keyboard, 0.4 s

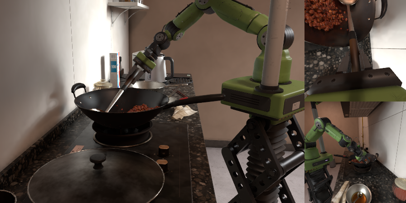R -94 263 1302, -62 75 -23, -78 -63 4, 27. Camera 450, 0 27 96, 100 -1 0

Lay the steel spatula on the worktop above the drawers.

> d17 r45 s15 i7 e1 j1 x27
